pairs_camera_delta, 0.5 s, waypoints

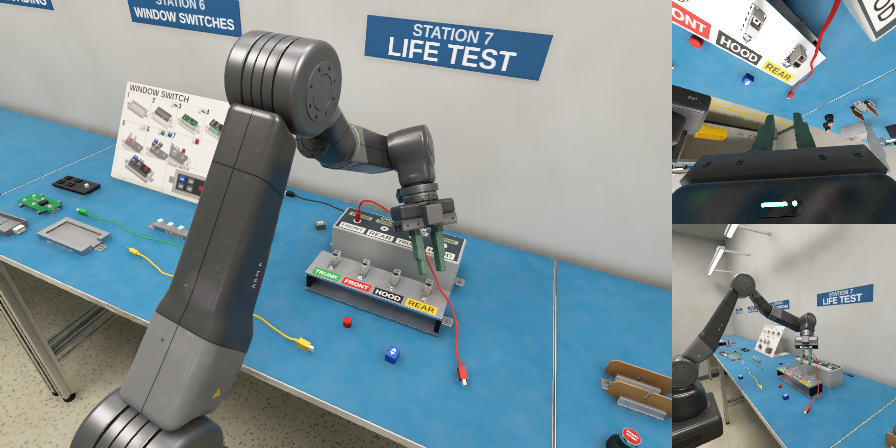R 178 79 752, 16 99 -1, 95 -15 28, 26. Base. Camera 1498, 4 -82 -57

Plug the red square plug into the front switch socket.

position x=+57 y=+156 z=-21 rotation rx=+1.4 ry=+18.3 rz=+13.4 | base forward=+0 left=+0 turn_left=+0.0
